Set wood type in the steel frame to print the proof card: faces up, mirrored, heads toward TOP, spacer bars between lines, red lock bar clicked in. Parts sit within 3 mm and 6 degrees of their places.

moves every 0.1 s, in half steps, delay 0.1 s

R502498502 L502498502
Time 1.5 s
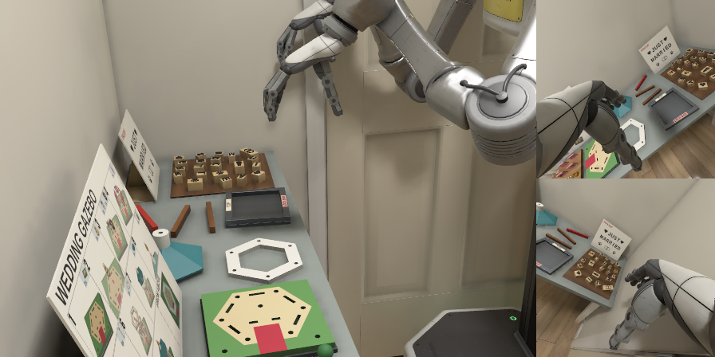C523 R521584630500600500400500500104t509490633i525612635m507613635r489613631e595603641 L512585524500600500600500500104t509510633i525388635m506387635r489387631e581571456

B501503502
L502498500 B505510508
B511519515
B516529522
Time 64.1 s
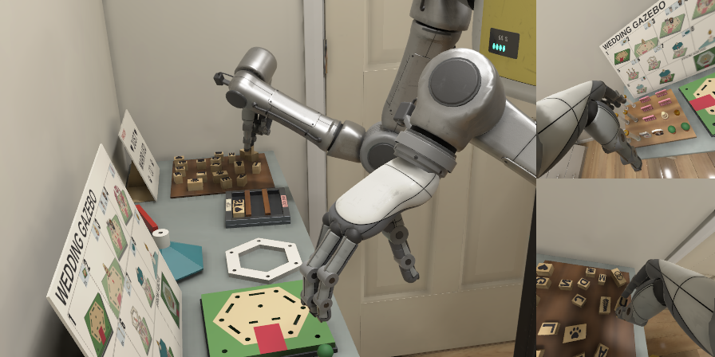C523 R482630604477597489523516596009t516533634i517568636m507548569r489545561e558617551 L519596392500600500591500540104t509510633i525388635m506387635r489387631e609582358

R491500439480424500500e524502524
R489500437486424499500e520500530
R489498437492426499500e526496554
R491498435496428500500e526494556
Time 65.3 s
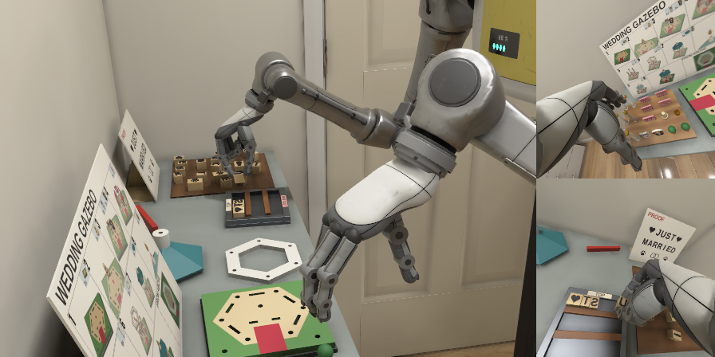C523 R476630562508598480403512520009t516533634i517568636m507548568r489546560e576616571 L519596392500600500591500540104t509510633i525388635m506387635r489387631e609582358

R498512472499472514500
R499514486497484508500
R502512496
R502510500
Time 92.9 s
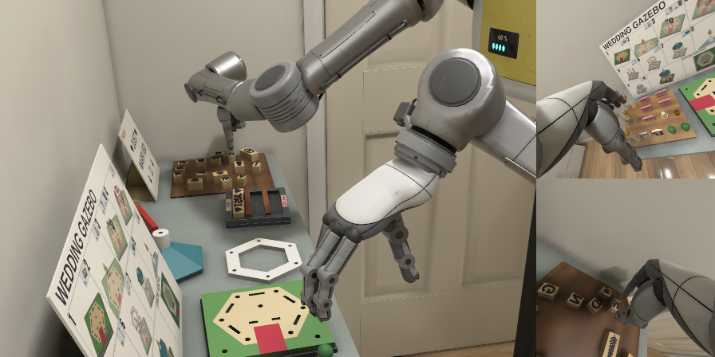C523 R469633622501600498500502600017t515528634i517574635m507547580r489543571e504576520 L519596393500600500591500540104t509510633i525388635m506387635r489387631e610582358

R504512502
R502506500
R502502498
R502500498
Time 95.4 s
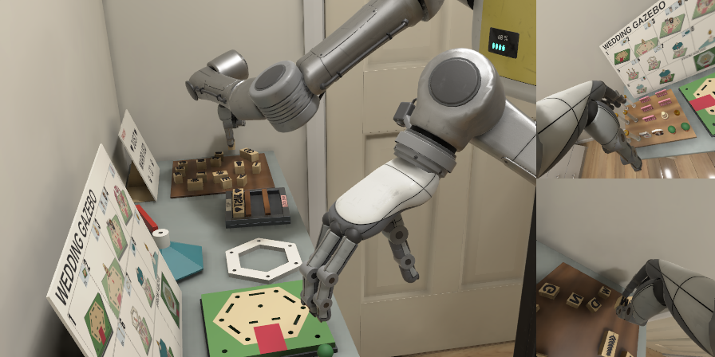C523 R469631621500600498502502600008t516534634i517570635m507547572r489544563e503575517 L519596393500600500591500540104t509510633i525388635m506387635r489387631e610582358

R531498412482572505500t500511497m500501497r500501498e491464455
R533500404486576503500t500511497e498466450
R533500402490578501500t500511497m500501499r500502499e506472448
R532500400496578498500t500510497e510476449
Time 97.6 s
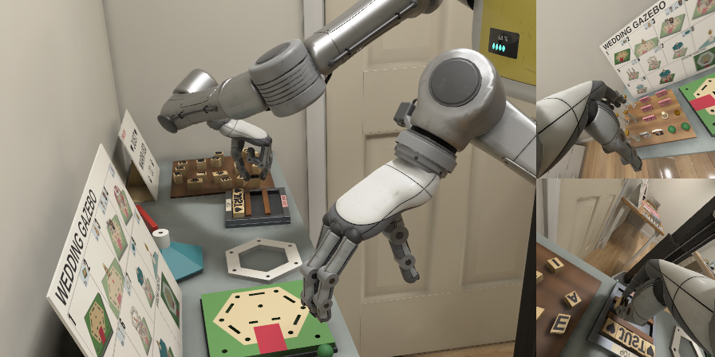C523 R485634566500600498600500505008t516534634i517570635m507548568r489547560e505561495 L519596392500600500591500540104t509510633i525388635m506387635r489387631e610582358

R502516502498502500500t500510497
R502518500t500510498
R502518500t500510498
R502514502t500510497
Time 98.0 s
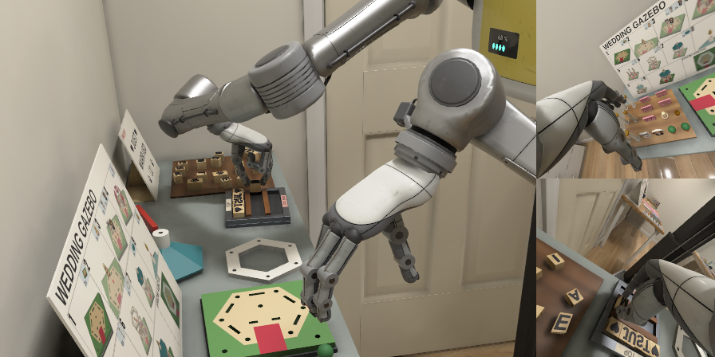C523 R485638566500600497600500504009t516534634i517569635m507548568r489547560e504563497 L519596392500600500591500540104t509510633i525388635m506387635r489387631e610582358

R502510504t500508498i501492498
Rt500503499i500497499
Rt500499500i500501500
hold
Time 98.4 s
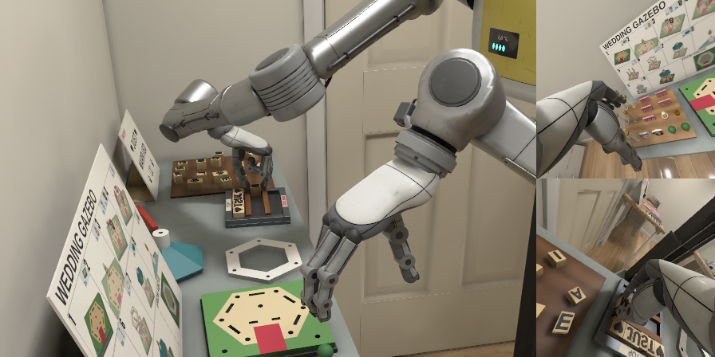C523 R485640566500600497600500504010t516533634i516570635m507548568r489547560e505564498 L519596392500600500591500540104t509510633i525388635m506387635r489387631e610582358

Rt500499500i500501500
Rt500499500
Rt499497500i500503500
hold
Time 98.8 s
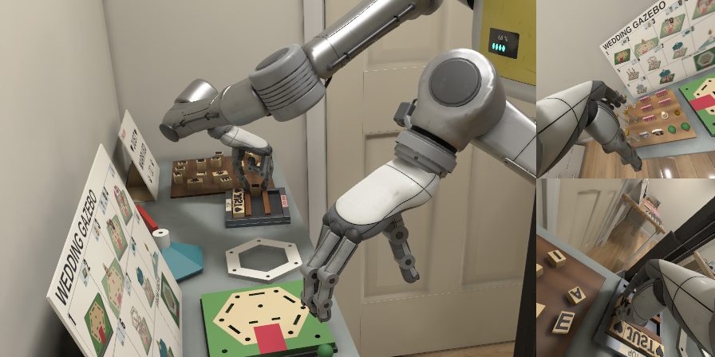C523 R485640566500600497600500504012t515532634i516572635m507548568r489547560e505564498 L519596392500600500591500540104t509510633i525388635m506387635r489387631e610582358

Rt499497500i500502500m500499503r500499503
Ri500499500m500499504r500498504
Ri500499500
Rt500499500
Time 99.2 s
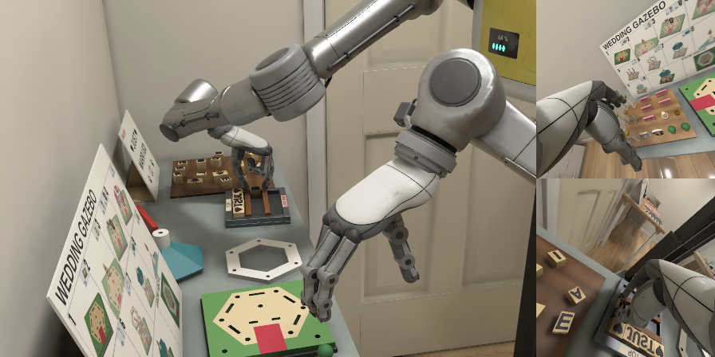C523 R485640566500600497600500504015t515529634i516573635m507547571r489545563e505564498 L519596392500600500591500540104t509510633i525388635m506387635r489387631e610582358

hold
hold
R502482502
R502466502500498500500
R502462502500488504500m500500502r500499503
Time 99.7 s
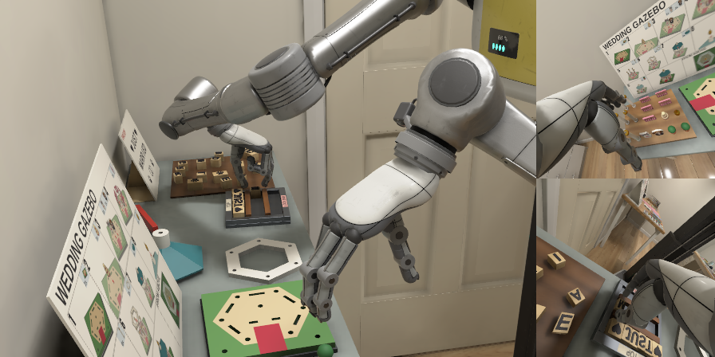C523 R485637566500600497600500504016t515528634i516573635m507547572r489545564e504563498 L519596392500600500591500540104t509510633i525388635m506387635r489387631e610582358

R502468504497474508500t500499500m500500506r500499505
R499480510495454512500r500499505e511482467
R499492512493438516500i500501500m499500505r500499504e505462460
R499498516491428515500e497442464
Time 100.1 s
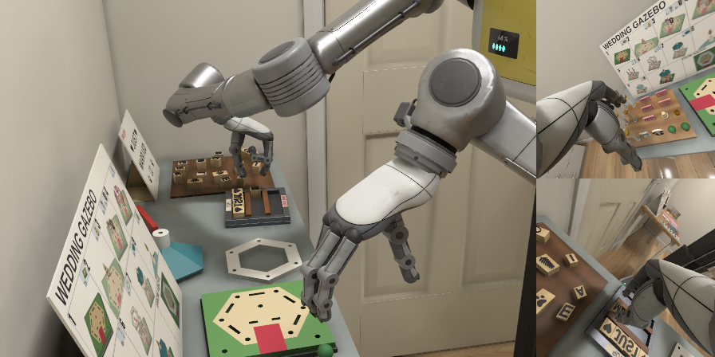C523 R484632568494600493595508530017t515527634i516573635m507547577r489544569e506560492 L519596392500600500591500540104t509510633i525388635m506387635r489387631e610582358

R497498516489424515500m500500502e494442473
R495498516487422513500e497464484
R495500518485422511500m500500501e499484492
R495500518485422507500e494490504
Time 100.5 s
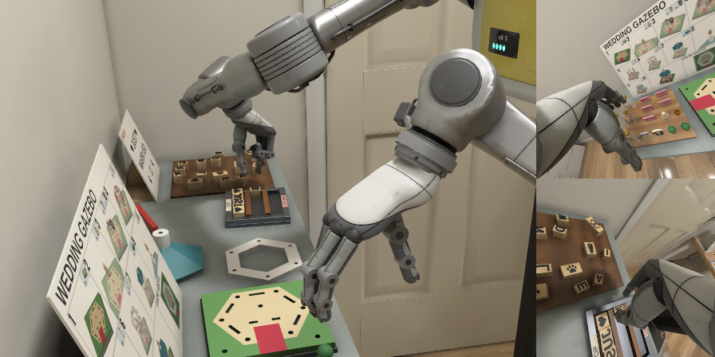C523 R483632570491598480568521570017t515527634i517575635m507547579r489543571e505549487 L519596392500600500591500540104t509510633i525388635m506387635r489387631e610582358

R493500518486422503500e487488513
R493500516488422501500e485490519
R493500516488422499500
R493498514490422497500
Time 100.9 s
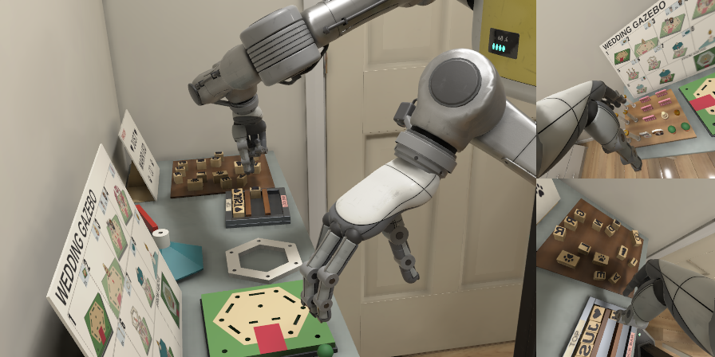C523 R482632573506594467511533594017t515527634i517575635m507547580r489543571e502547489 L519596392500600500591500540104t509510633i525388635m506387635r489387631e610582358

R491498511494420498500
R491498511496420498500
R493498510498422496500e495504512
R493500510500422498500e491494511
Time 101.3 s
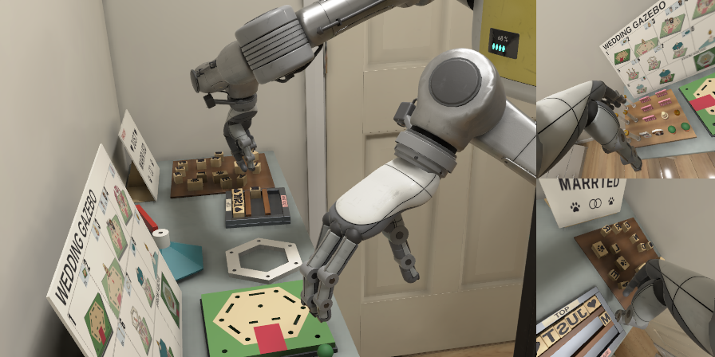C523 R480632576528592473458537583017t515527634i517575635m507547580r489543571e500547493 L519596392500600500591500540104t509510633i525388635m506387635r489387631e610582358

R493500510504420500500e493494508
R495498508506420502500e502508502
R498496506506420504500
R499498508506420506500
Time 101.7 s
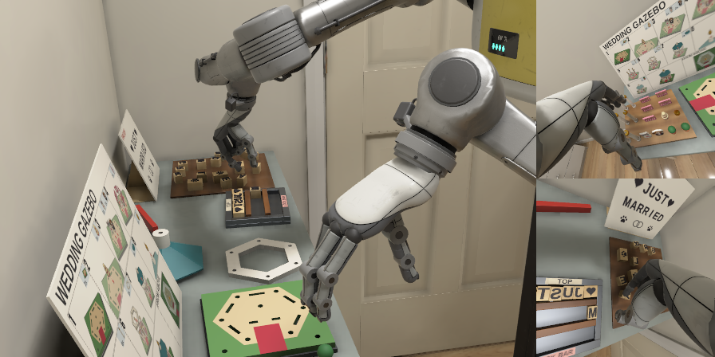C523 R479632578538593497419535546017t515527634i517575635m507547580r489543571e499547494 L519595392500600500591500540104t509510633i525388635m506387635r489387631e610582358

R501498508503418510500
R501500508501418514500e502536520
R501500510501418516500e500538530
R503500512497418516500e497544544
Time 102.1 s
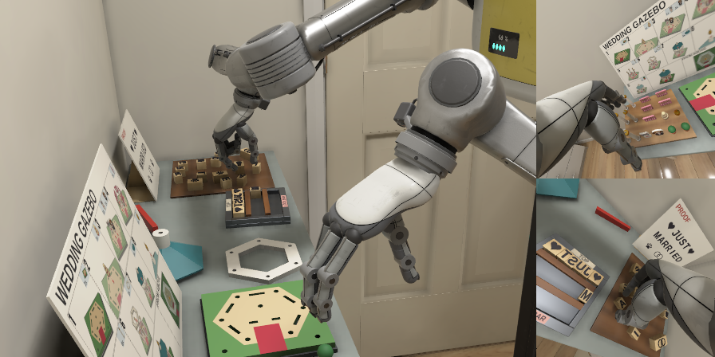C523 R478632581525595520404527491017t515527634i517575635m507547580r489543571e501554496 L519596392500600500591500540104t509510633i525388635m506387635r489387631e610582358

R505498514495418518500e492542558
R505500516491416517500e482532575
R503500514487418517500e475516586
R503500516483422515500e481518589
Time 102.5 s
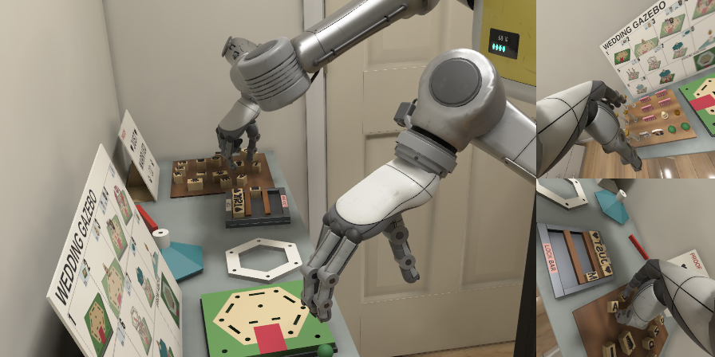C523 R477632583498597525425515435017t515527634i517575635m507547580r489543571e499562507 L519596392500600500591500540104t509510633i525388635m506387635r489387631e609582358

R503500516483428513500e492528584
R503506512485446509500e499530566
R503512508490464503500e503524544
R504516504494480502500
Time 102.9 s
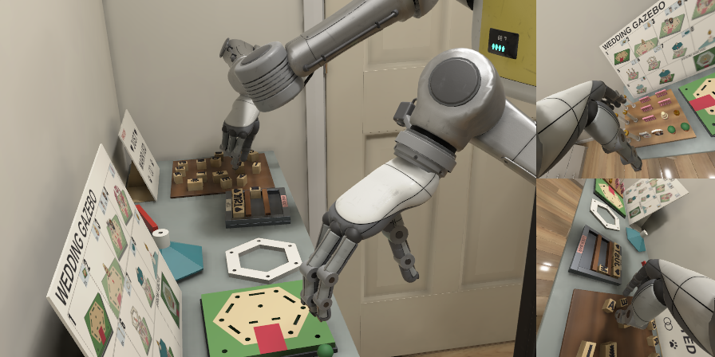C523 R476633586481598510462502408017t515527634i517575635m507547580r489543571e497567524 L519596393500600500591500540104t509510633i525388635m506387635r489387631e610582358

R504516500
R504512500
R502506498
hold
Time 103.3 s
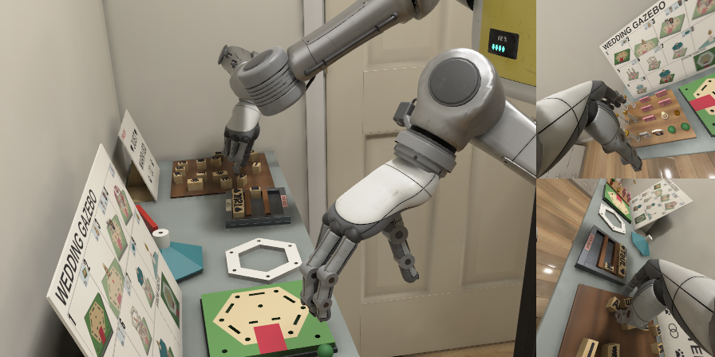C523 R476636586480598507467500405017t515527634i517575635m507547580r489543571e498570527 L519596393500600500591500540104t509510633i525388635m506387635r489387631e609582358

hold
R502498500
hold
R502500500
R502506498500498500500
R504514496500496500500
R504518498
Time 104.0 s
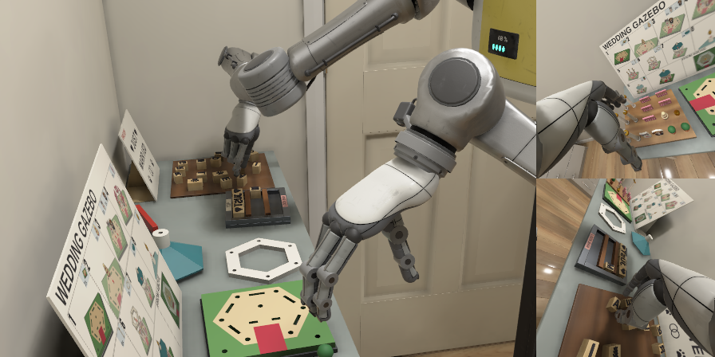C523 R476637586480598507467500406017t515527634i517575635m507547580r489543571e499571527 L519596393500600500591500540104t509510633i525388635m506387635r489387631e609582358

R502520500t500501500i499499500
R502514500t501505500i500496500
R502508500
Rt501504500i500495500
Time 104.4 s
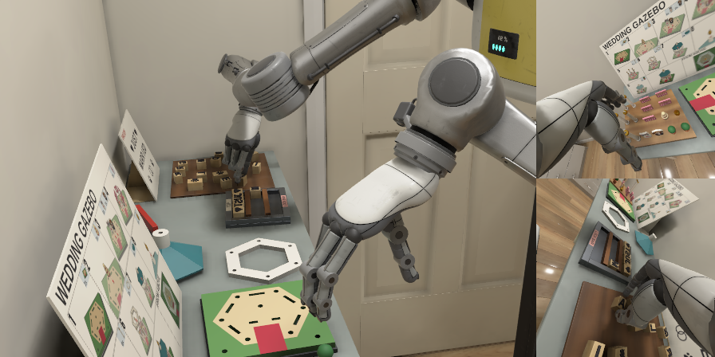C523 R477641585481598507469500405015t515529634i516574635m507547580r489543571e500573528 L519596393500600500591500540104t509510633i525388635m506387635r489387631e609582358

Rt501503500i500495500
Rt500503500i500495500
Rt500502499i500497499
Rt500507498i501493498m500500498r500501498
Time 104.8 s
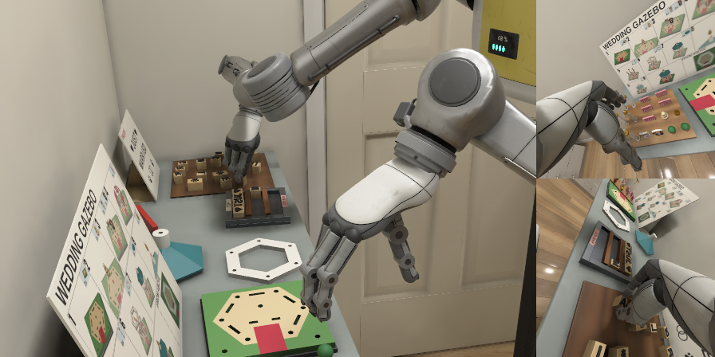C523 R476642585480598507469500405010t515532634i516569636m507547580r489543571e500573528 L519596393500600500591500540104t509510633i525388635m506387635r489387631e609582358

Rt501511497i502490497m500500496r500500497
R502494500t501511497r500500497
R502468500t501512497i501489497m500500497r500500497
R502444498500502500500t501511497m500500497r500500497e483466491
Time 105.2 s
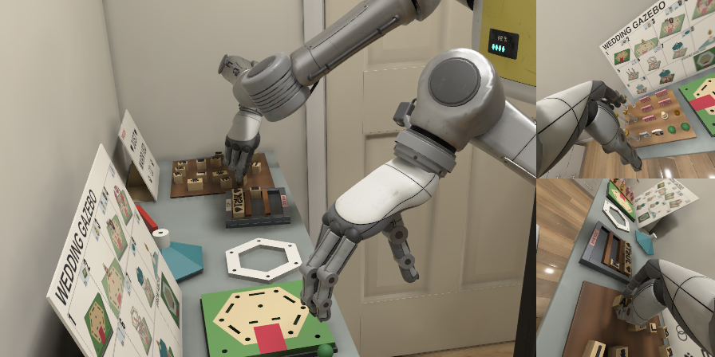C523 R477641585481598507469500405008t516533634i517569635m507547576r489543568e500573528 L519596393500600500591500540104t509510633i525388635m506387635r489387631e609582358

R505442490502512500500t501511497m500500497r500500497e482458477
R507454481504524498500t501511497m500500497r500501497e489464457
R513474467508542495500t501511497m500500497r500501497e495460429
R515492455511558493500t501511497m500500497r500501497e493436411
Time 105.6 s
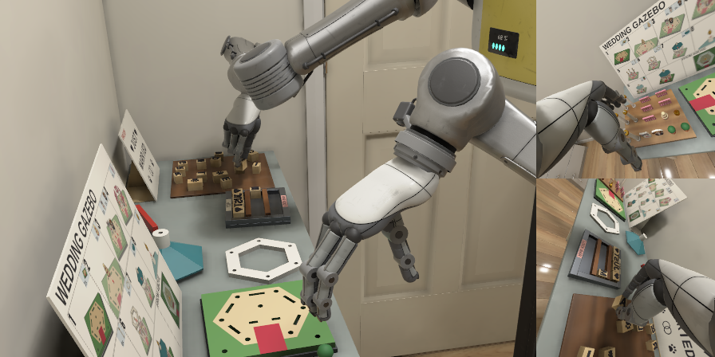C523 R477630583482598512456503410008t516533634i516568635m507547573r489544564e497566522 L519596393500600500591500540104t509510633i525388635m506387635r489387631e610582358

R516498449509568493500t501511497m500500497e499428404
R518498447504572494500t501511497m500501497r500501498e511436401
R520496447502572500500t501511497e521442405
R522498447500570504500t501511497i502489497r499502499e525442414
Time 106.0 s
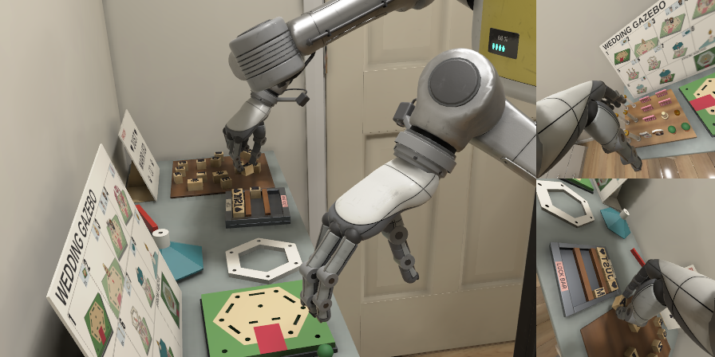C523 R481630572495597522418509443009t516533634i516568635m507548569r489545561e497553503 L519596392500600500591500540104t509510633i525388635m506387635r489387631e609582358

R520498451497566508500t501511497m500501499
R517498457497558510500t501511497
R514504469497544510500t500511497
R512512479499530508500t500511497
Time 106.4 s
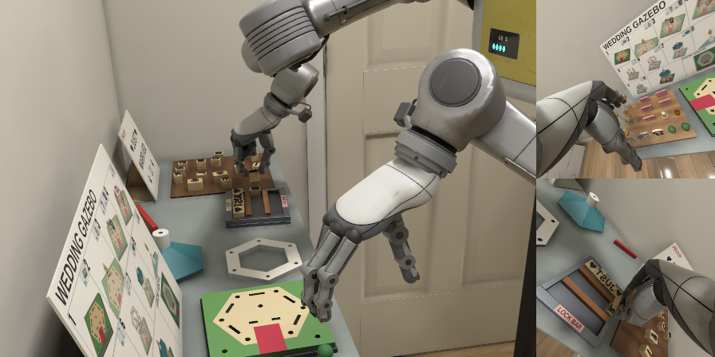C523 R485630563499598521402503482009t516533634i517569635m507549568r488547560e502542487 L519596392500600500591500540104t509510633i525388635m506387635r489387631e609582358

R507514488500514504500t500511497e511494483
R502514498t500511497
R500510502500500500500t500511497
R500506502t500511497
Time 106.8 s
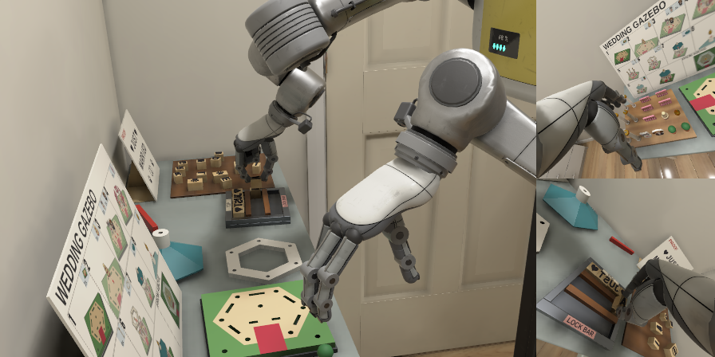C523 R486633560499598521400500496009t516533634i517569635m507549567r488547560e505541482 L519596392500600500591500540104t509510633i525388635m506387635r489387631e609582358

R502502500t500511497
Rt500511497
Rt500511497
Rt500511497
R500502502t500511497
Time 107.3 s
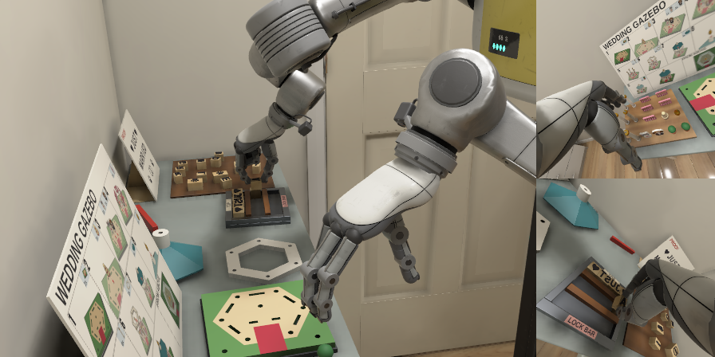C523 R486633560499598521400500496009t516533634i517569635m507549567r488547560e505541482 L519596392500600500591500540104t509510633i525388635m506387635r489387631e610582358

R500512502502500500500t500511497e493494508
R500522502t500511497e493500508
R500524502502502500500t500511497e502512504
R502522504t500511497e502514502
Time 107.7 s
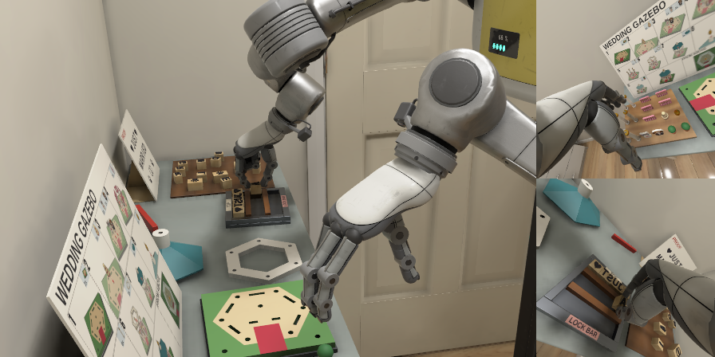C523 R486637560499598522400500496009t516533634i517569635m507549567r488547560e504541483 L519596392500600500591500540104t509510633i525388635m506387635r489387631e610582358

R502512504t500511497
R502506504t500508498i501492498
Rt500503499i500497499
Rt500499500i500501500
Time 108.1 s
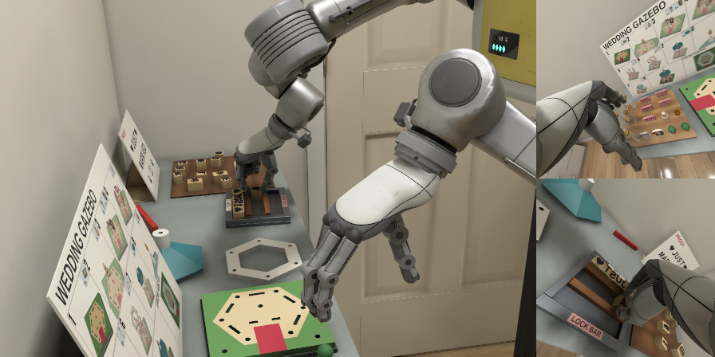C523 R486640561499597523400500497010t516533634i517569635m507549567r488547560e505544484 L519596392500600500591500540104t509510633i525388635m506387635r489387631e609582358

hold
Rt500499500i500501500
Rt500499500
Rt500498500i500502500
Ri500502500
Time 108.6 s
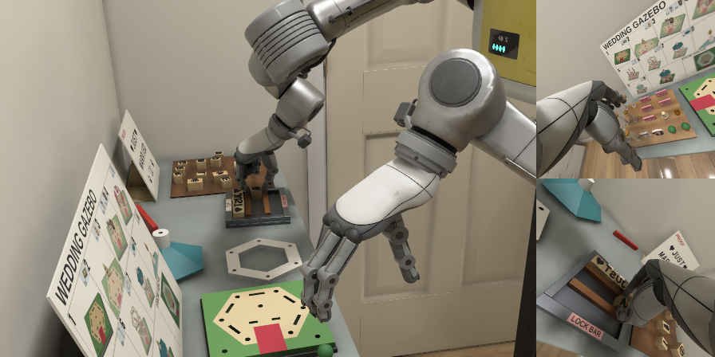C523 R486640561499597523400500497012t515531634i517571636m507549567r488547560e505544484 L519596392500600500591500540104t509510633i525388635m506387635r489387631e609582358

Ri500502500m500499503r500499502
Rt500499500m500498507r501497506
Rt500499500m500498508r501497507
Rm500499506r500498507
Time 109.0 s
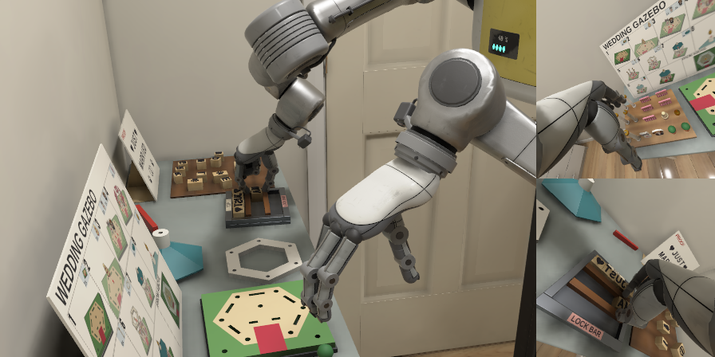C523 R486640561499597523400500497014t515530634i517573636m507548571r489545563e505544484 L519596392500600500591500540104t509510633i525388635m506387635r489387631e609582358

Rm500500505
Rm500500502r500500502
Rm500501502
R502496502t500498500i500501500
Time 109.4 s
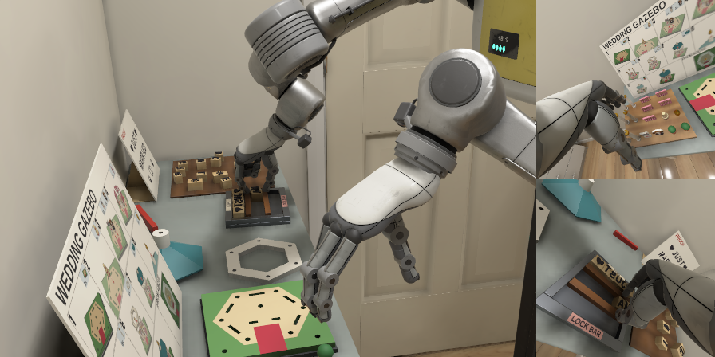C523 R486640561499597523400500497015t515529634i517573636m507546578r489543569e505544484 L519596392500600500591500540104t509510633i525388635m506387635r489387631e609582358

R502482502
R498468504r500500501
R485464513496498500500m499500501
R470468530490496499500r500500501e463470543
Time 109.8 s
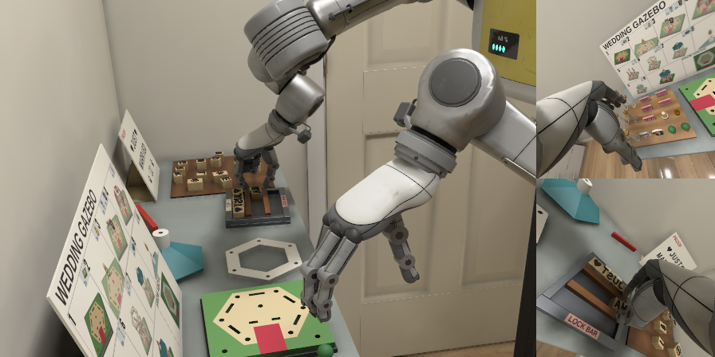C523 R485636561499597523400500496017t515527634i517574636m507547579r489543570e504542484 L519596392500600500591500540104t509510633i525388635m506387635r489387631e609582358

R444480556484496499500r500500501e446478582
R420492578480494499500m500500501e442494606
R407498593476492498500e460540605
R401498595474492498500e474560608
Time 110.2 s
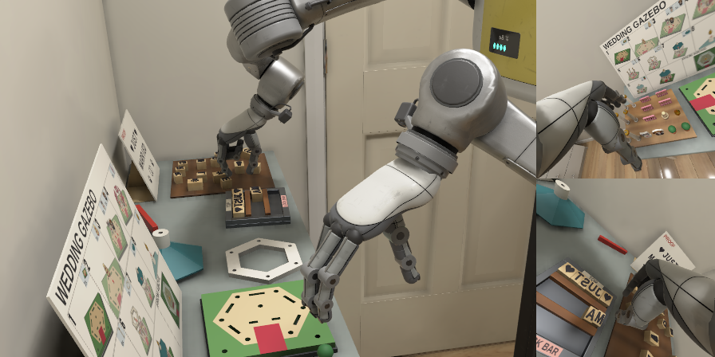C523 R474632571499599512400500493017t515527634i517574636m506547580r489543571e494538499 L519596392500600500591500540104t509510633i525388635m506387635r489387631e610582358

R403498591474492498500
R403498591476492498500
R407498589476492498500
R414500580478494500500e498512638
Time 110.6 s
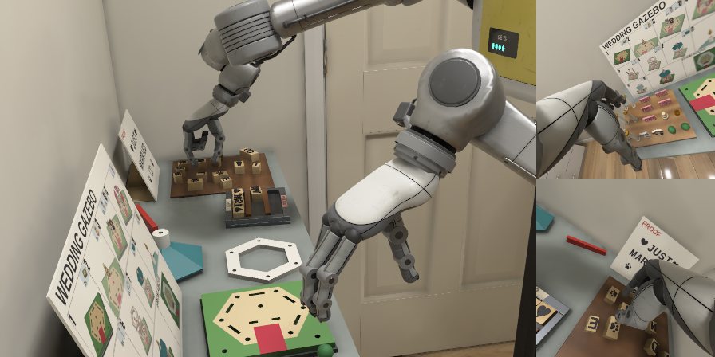C523 R452632591503600493401502486017t515527634i517574636m507547580r489543571e489547526 L519596392500600500591500540104t509510633i525388635m506387635r489387631e610582358

R435506559484496503500e506512613
R457510539490498503500e510514581
R479512516
R494514502500500504500
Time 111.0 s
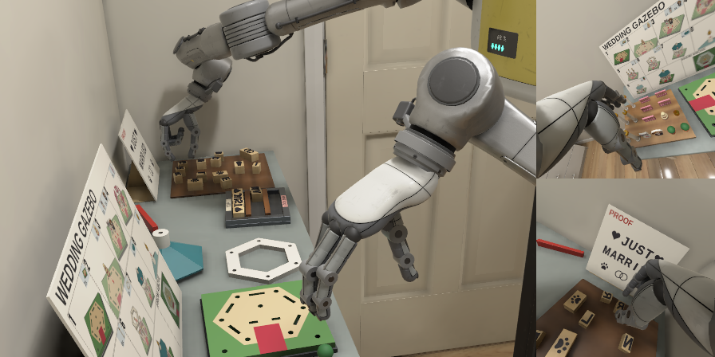C523 R438634605505598480402502482017t515527634i517574636m507547580r489543571e490550552 L519595393500600500591500540104t509510633i525388635m506387635r489387631e610582358

R500512496
R502506496
R502502498
R502500498
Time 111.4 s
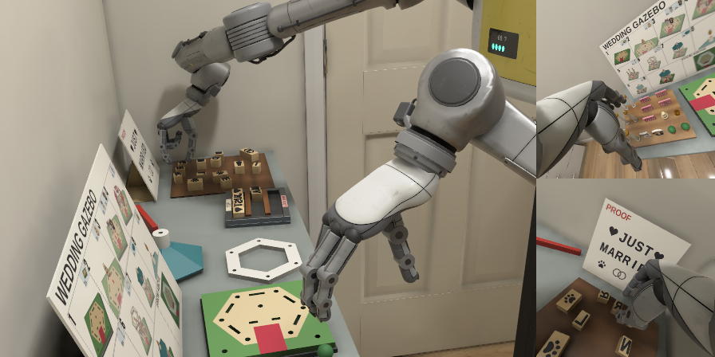C523 R437636605504598480402500482017t515527634i517574636m507547580r489543571e491552554 L519596393500600500591500540104t509510633i525388635m506387635r489387631e610582358

hold
R502496498500500500500
R502496498
R502498498
R502506496
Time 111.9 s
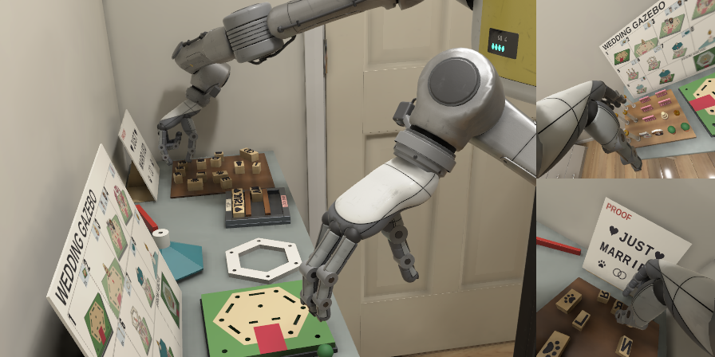C523 R437636605504598480402500482017t515527634i517574636m507547580r489543571e491552554 L519595393500600500591500540104t509510633i525388635m506387635r489387631e609582358

R502512494
R502516496
R502518498t500501501i499498500
R502512500t501504501i500494500
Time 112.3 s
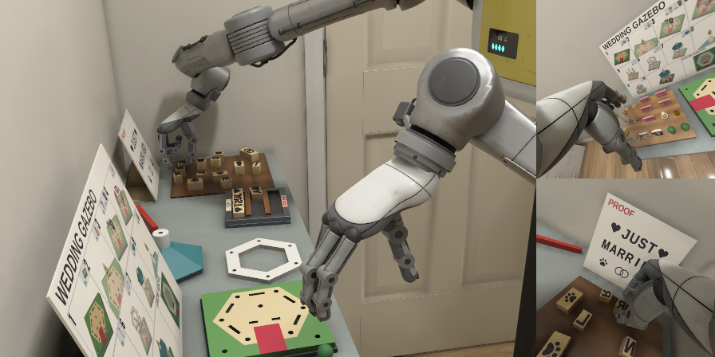C523 R437639604504598480402500482017t515527634i517574636m507547580r489543571e491554554 L519596393500600500591500540104t509510633i525388635m506387635r489387631e609582358

R502504500t501505500i500494500
Rt501506500i500494500
R504498498t501506500i500494500
Rt500503499i500496499
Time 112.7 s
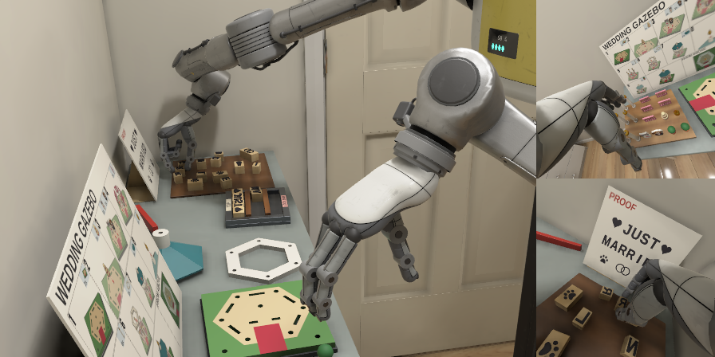C523 R437642604504598480402500482011t515531635i517569636m507547580r489543571e492555555 L519595393500600500591500540104t509510633i525388635m506387635r489387631e609582358

Rt500507498i501491497m500500498r500500498
Rt501511496i502488495m500500496r500500497
Rt501512496i502489496r500500497
Rt501512496m500500497r500500497
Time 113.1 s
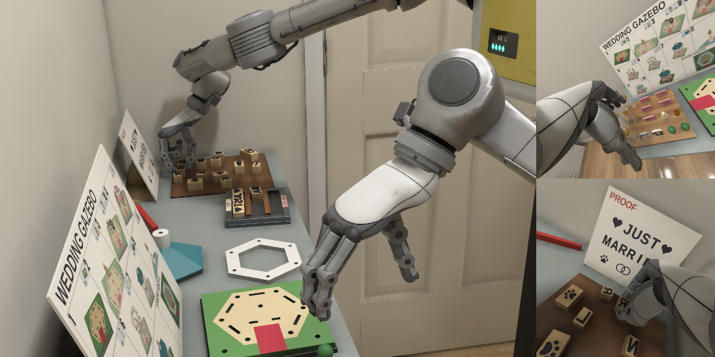C523 R437642604504598480402500482009t515532635i517567635m507547578r489544569e492555555 L519596393500600500591500540104t509510633i525388635m506387635r489387631e609582358

Rt501512497m500500497r500500497
R502494498t500512497m500500497r500500497
Rt500512497m500500497r500501497
Rt500512497i501490497m500500497r500501497
